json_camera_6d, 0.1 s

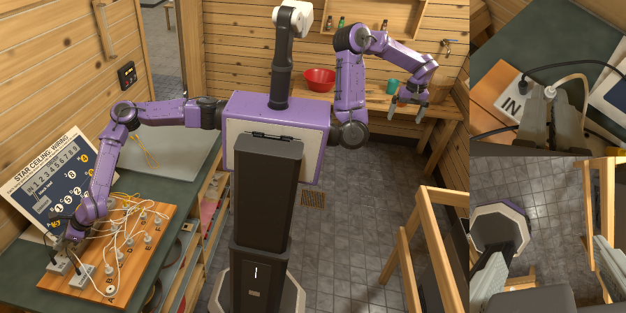R 670 -153 1273, -1 79 62, 97 15 -19, 94. L -591 298 1084, -69 65 31, -22 -60 77, 11. Base. Camera 1023, 1 -79 -62
{"right": {"position": [0.670, -0.153, 1.273], "rotation": [0.241, -0.599, 0.764, 0.970, 0.154, -0.186], "gripper": 0.094}, "left": {"position": [-0.591, 0.298, 1.084], "rotation": [-0.686, -0.462, -0.562, -0.222, -0.603, 0.766], "gripper": 0.011}, "base": [0.000, 0.000, 0.000]}

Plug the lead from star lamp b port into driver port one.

{"right": {"position": [0.670, -0.153, 1.273], "rotation": [0.242, -0.599, 0.764, 0.970, 0.153, -0.187], "gripper": 0.094}, "left": {"position": [-0.591, 0.314, 1.096], "rotation": [-0.687, -0.462, -0.561, -0.222, -0.602, 0.767], "gripper": 0.000}, "base": [0.000, 0.000, 0.000]}
